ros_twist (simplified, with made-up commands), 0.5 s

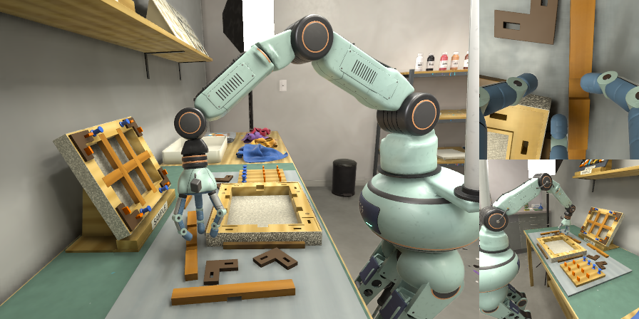R 550 248 66, -6 25 -97, 94 -30 -14, 48, tips 0 -32 147, 28 16 147, -28 16 147. Base. Camera 417 848 398, 5 -97 -26, -100 -5 -4

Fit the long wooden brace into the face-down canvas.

twist: {linear: {x: 0.000, y: 0.001, z: -0.022}, angular: {x: 0.00, y: 0.00, z: 0.00}}
gripper: {position: 0.048}
thumb: {thumb_x: 0.000, thumb_y: 0.000, thumb_z: 0.000}
index: {index_x: 0.000, index_y: 0.000, index_z: 0.000}
middle: {middle_x: 0.000, middle_y: 0.000, middle_z: 0.000}
cmd_vel: {linear: {x: 0.000, y: 0.000}, angular: {z: 0.000}}
